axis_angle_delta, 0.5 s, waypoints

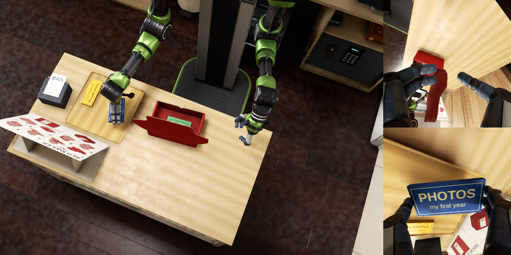R 487 -343 856, 25 1 -97, 91 35 23, 126, tips 0 -74 144, 12 73 146, -12 73 146. L 464 228 994, 16 -35 -92, 91 41 0, 35, tips 0 26 130, 12 -25 130, -12 -25 130. Base. Camera 1019 182 2548, -31 -9 -95, -32 95 1

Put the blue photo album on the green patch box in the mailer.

right position: -3.4 8.4 2.7; rotation: -0.22 0.06 0.97 37.8; gripper: 11.5; thumb: 0.0 2.2 0.6; index: 0.0 -1.7 0.5; middle: 0.0 -1.8 0.5
left position: -0.1 0.0 0.0; gripper: 3.5; thumb: 0.0 0.1 -0.1; index: 0.0 0.0 0.0; middle: 0.0 0.0 0.0
base: 0.0 0.0 0.0
